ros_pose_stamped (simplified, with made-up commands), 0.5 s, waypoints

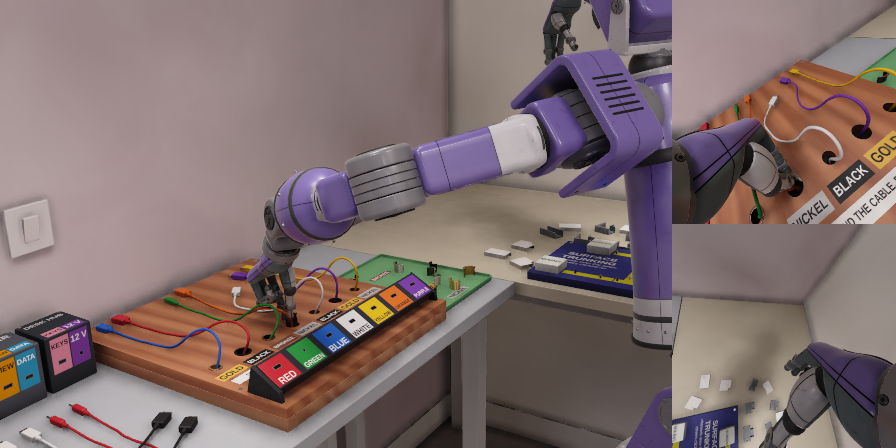R 562 -368 437, -44 18 -88, 83 -29 -47, 96, tips 15 -12 123, 21 106 124, 4 106 125, -13 107 122. L 449 476 59, -14 -15 -98, -97 -20 17, 0, tips 15 -38 124, 17 -52 126, 6 -44 66, -10 -42 59. Base. Camera -763 1141 645, 80 -52 -29, -55 -83 -5
right_pose: {position: {x: 0.5617, y: -0.3683, z: 0.4371}, orientation: {x: -0.793, y: -0.557, z: 0.132, w: 0.206}}
right_gripper: {position: 0.0960}
right_thumb: {thumb_x: 0.0150, thumb_y: -0.0121, thumb_z: 0.1230}
right_index: {index_x: 0.0211, index_y: 0.1057, index_z: 0.1242}
right_middle: {middle_x: 0.0040, middle_y: 0.1063, middle_z: 0.1253}
right_ring: {ring_x: -0.0125, ring_y: 0.1067, ring_z: 0.1216}
left_pose: {position: {x: 0.4489, y: 0.4764, z: 0.0592}, orientation: {x: 0.775, y: -0.624, z: -0.007, w: 0.101}}
left_gripper: {position: 0.0000}
left_thumb: {thumb_x: 0.0152, thumb_y: -0.0379, thumb_z: 0.1242}
left_index: {index_x: 0.0166, index_y: -0.0515, index_z: 0.1256}
left_middle: {middle_x: 0.0064, middle_y: -0.0439, middle_z: 0.0664}
left_ring: {ring_x: -0.0102, ring_y: -0.0416, ring_z: 0.0587}
base: {forward: 0.0000, left: 0.0000, turn_left: 0.000}

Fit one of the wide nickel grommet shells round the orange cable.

right_pose: {position: {x: 0.5617, y: -0.3683, z: 0.4371}, orientation: {x: -0.793, y: -0.557, z: 0.135, w: 0.208}}
right_thumb: {thumb_x: 0.0149, thumb_y: -0.0120, thumb_z: 0.1231}
left_pose: {position: {x: 0.4497, y: 0.4751, z: 0.0561}, orientation: {x: 0.778, y: -0.624, z: -0.020, w: 0.071}}
left_thumb: {thumb_x: 0.0160, thumb_y: -0.0441, thumb_z: 0.1223}
left_index: {index_x: 0.0174, index_y: -0.0457, index_z: 0.1238}
left_middle: {middle_x: 0.0064, middle_y: -0.0439, middle_z: 0.0672}
left_ring: {ring_x: -0.0102, ring_y: -0.0417, ring_z: 0.0596}
